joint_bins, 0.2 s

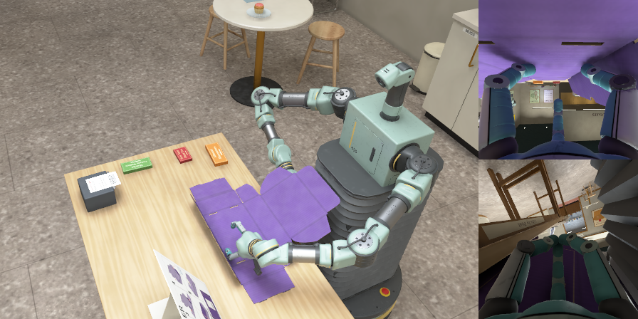R joints 64 56 -106 131 -58 2 70, 321 -22 805, 9 95 -29, -62 29 73, 2, tips 0 -8 146, 8 4 147, -8 4 147. L joints 78 27 -86 59 -69 70 28, 633 50 835, 4 -79 -62, 86 34 -39, 80, tips 0 48 147, 42 -24 147, -42 -24 146. Torso joints 256. Base. Camera 1122 950 2127, -35 -66 -67, -90 44 4

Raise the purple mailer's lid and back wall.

152 120 120 123 151 125 153 0 128 128 128 128 128 128 128 128 128 128 128 128 128 128 128 128 165 128 128 128 128 128 128 128 128 128 128 128 128 128
